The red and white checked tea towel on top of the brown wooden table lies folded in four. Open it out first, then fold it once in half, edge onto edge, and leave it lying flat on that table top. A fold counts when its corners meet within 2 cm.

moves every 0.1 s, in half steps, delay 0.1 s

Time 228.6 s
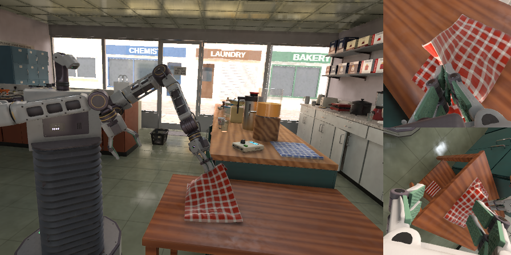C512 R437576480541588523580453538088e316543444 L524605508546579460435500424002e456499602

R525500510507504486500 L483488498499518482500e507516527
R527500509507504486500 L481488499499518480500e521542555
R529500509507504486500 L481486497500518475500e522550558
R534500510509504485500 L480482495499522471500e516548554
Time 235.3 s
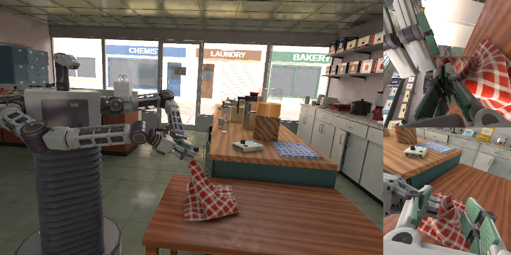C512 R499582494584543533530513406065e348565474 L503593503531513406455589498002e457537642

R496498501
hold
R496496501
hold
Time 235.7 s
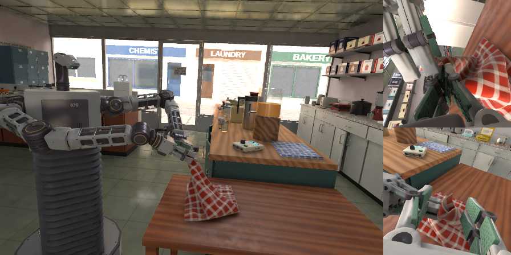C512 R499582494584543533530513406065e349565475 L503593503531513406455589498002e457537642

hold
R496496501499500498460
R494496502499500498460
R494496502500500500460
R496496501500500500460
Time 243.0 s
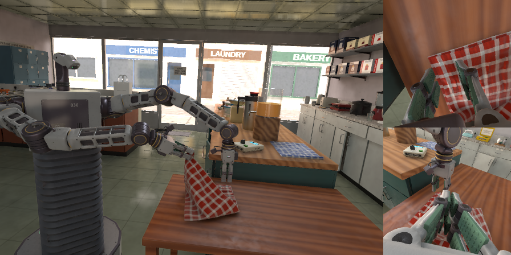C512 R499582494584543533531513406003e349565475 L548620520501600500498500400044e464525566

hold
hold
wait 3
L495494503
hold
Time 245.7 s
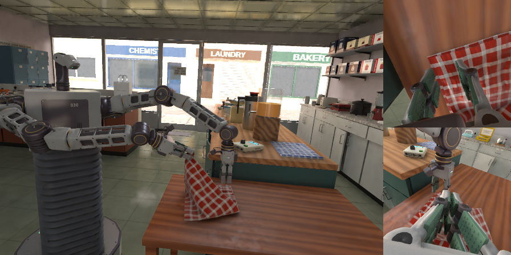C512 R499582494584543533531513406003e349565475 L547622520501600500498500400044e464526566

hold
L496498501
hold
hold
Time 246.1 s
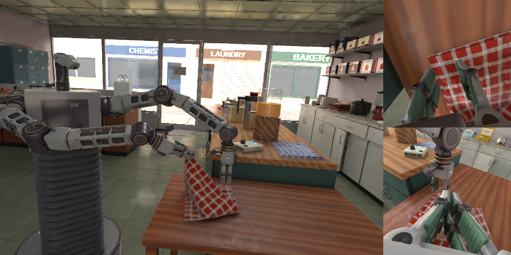C512 R499582494584543533531513406003e349565475 L547622520501600500498500400044e464526566

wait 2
L495496503
hold
L496498501
L496498501
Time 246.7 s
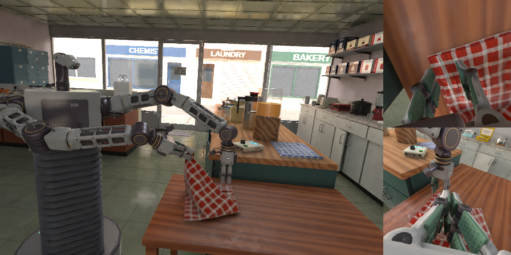C512 R499582494584543533531513406003e349565475 L547622520501600500498500400044e464525567

L494498502
hold
L496496501
hold
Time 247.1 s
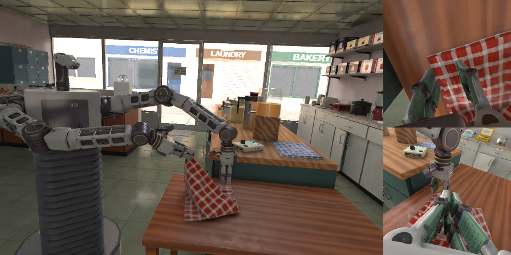C512 R499582494584543533531513406003e349565475 L547623520501600500498500400044e464526566

hold
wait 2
L494496502
hold
L495498503
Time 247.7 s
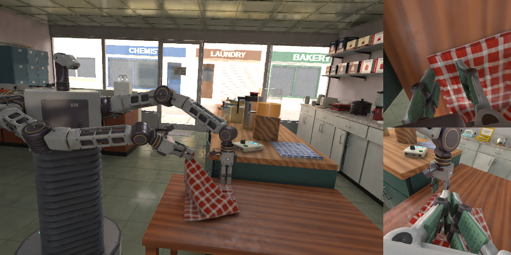C512 R499582494584543533531513406003e349565475 L547623520501600500498500400044e464526566

hold
hold
L496498501
hold
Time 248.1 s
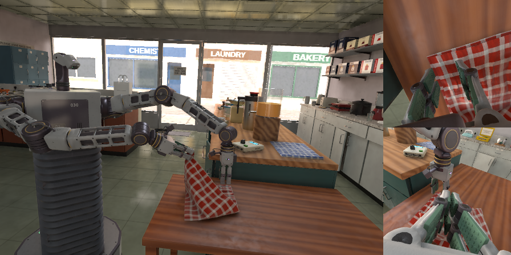C512 R499582494584543533531513406003e349565475 L547624520501600500498500400044e464526567

hold
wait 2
L494496502
hold
hold
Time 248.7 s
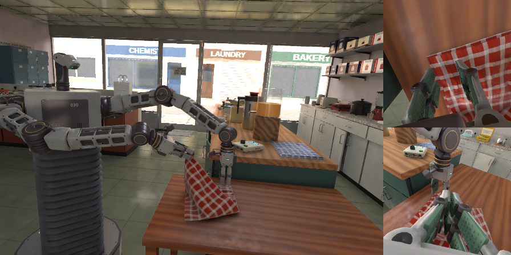C512 R499582494584543533531513406003e349565475 L547624520501600500498500400044e464526567

L494498502
hold
L494498502
hold
L497496503
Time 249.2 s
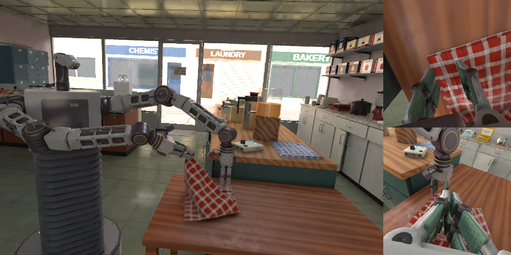C512 R499582494584543533531513406003e349565475 L546625520501600500498500400044e464526567

hold
L496496501
hold
hold
L496496501500500500460
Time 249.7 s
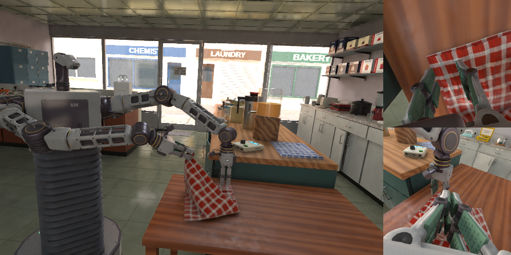C512 R499582494584543533531513406003e349565475 L546625520501600500498500400044e464526567

L496496501500500500460
L496496501500500500460
L496494501499500498471
hold
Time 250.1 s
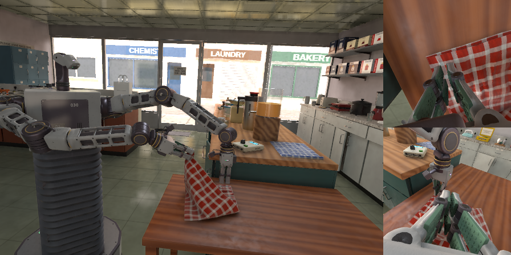C512 R499582494584543533531513406003e349565475 L546625520500600500498500400000e464526567

hold
L497496503500500500500
hold
hold
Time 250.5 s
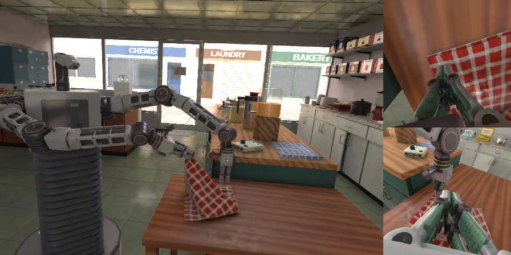C512 R499582494584543533531513406003e349565475 L546625520501600500498500400000e464526567

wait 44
L496494501
R496494501e506504509 L498494501e499524490
Re508510506 Le501526489
Re508514506 Le498530494
Re508514506 L496492501500500500500e499528498
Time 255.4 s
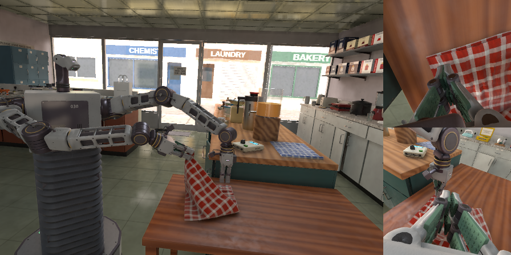C512 R499582494584543533531513406003e349566475 L547625520501600500498500400000e464527566

R494494502e508518506 Le499534498
Re508518506 Le498534499
Re508520508 Le498534499
Re509518510 Le499534498
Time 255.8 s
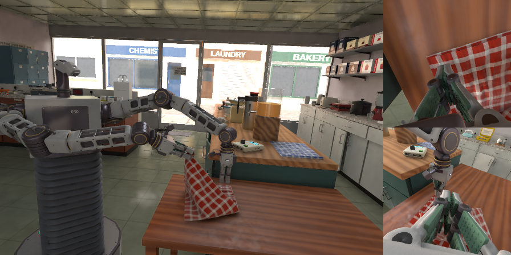C512 R499582494584543533531513406003e350570474 L547625520501600500498500400000e463530568

R496496501e509516510 L496494501e499532496
Re506512509 Le501528498
L496496501
hold
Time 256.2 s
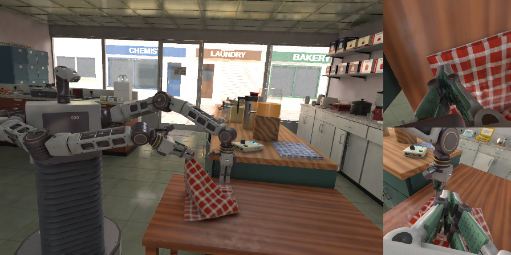C512 R499582494584543533531513406003e350573474 L546625520501600500498500400000e462534569

hold
hold
hold
hold
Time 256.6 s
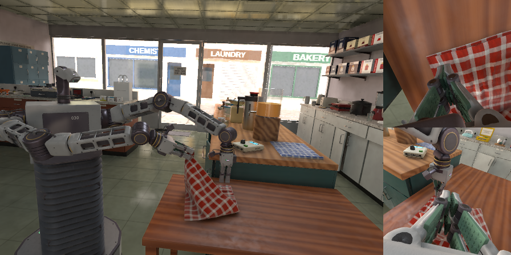C512 R499582494584543533531513406003e350573474 L547625520501600500498500400000e462534569

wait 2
L503512495500500500540
L510524489501500502540e513564486
R496498501 L506526492501500502540e514560490
L502518499500500500536e508538498
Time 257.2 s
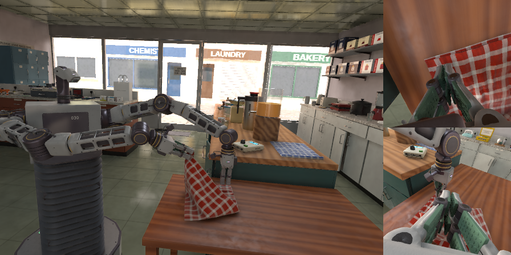C512 R499582494584543533531513406003e350573474 L548627519500600500498500400008e463539567

L496508501e507524496
L494504502e506522498
L494502502
hold
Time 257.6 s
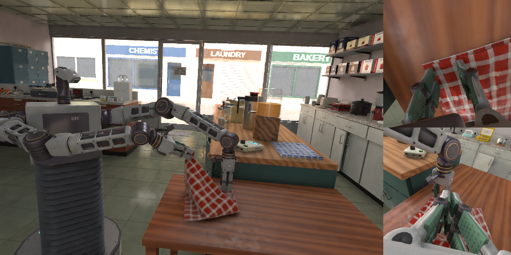C512 R499582494584543533531513406003e350573474 L548631519500600500498500400044e465543568

hold
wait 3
L496496501
L496498501
hold
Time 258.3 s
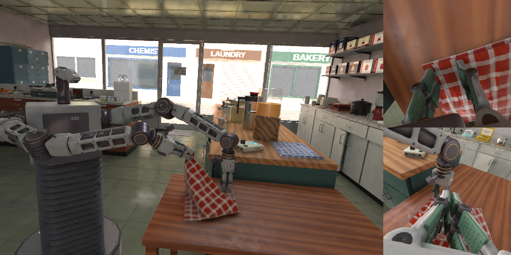C512 R499582494584543533531513406003e350573474 L548632519500600500498500400044e465543569

L496498501
L496498501
L496498501
L496498501
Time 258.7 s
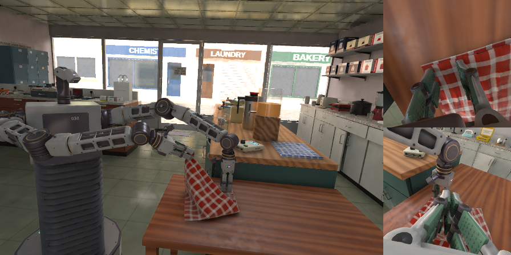C512 R499582494584543533531513406003e350573474 L549632519500600500498500400044e465543569

L496500501
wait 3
L495498503500500500490
L495498503500500500490
L496498501500500500490
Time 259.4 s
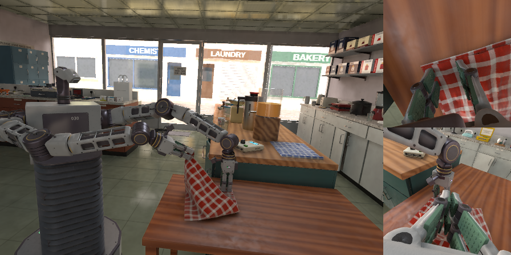C512 R499582494584543533531513406003e350573474 L548632519500600500498500400044e465544568

L496498501500500500490
L496498501500500500490
L495498503500500500490
L494498502500500500490
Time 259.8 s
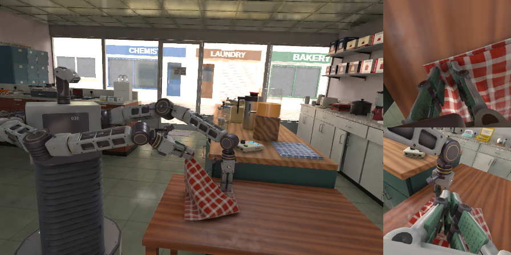C512 R499582494584543533531513406003e350573474 L549632518500600500498500400024e465544568

L496498501500500500491
L496498501500500500493
hold
L494496502499500498495
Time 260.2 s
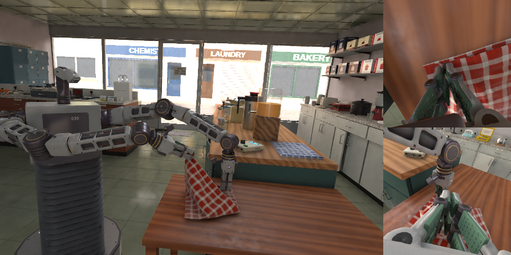C512 R499582494584543533531513406003e350573474 L549633518500600500498500400005e465544568

hold
hold
L497496503
hold
hold
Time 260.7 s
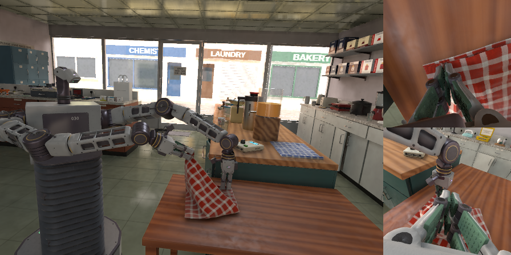C512 R499582494584543533531513406003e350573474 L548633519500600500498500400003e465543569

R494490493500514500500 L496468501
R494486485500528500500 L496440501e503496512
R486476477499530498500 L486416502498498501500e505484534
R478470471498526499500 L475410507496496499500e504472553
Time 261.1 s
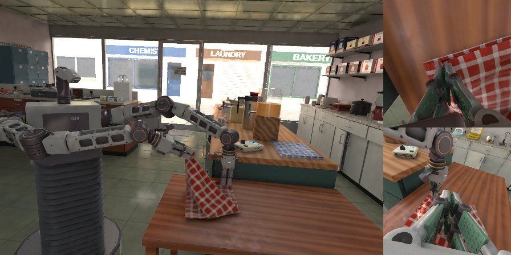C512 R499581492588543522518513403003e349571471 L548625518500600500498500400003e465541571

R469466463496518501500 L464412505491494498500e501466568
R463464462495506503500 L451422502487492499500e500472581
R459462461495500503500 L445428502487492499500e500482585
R456460460494498502500 L443428503487492499500e498494585
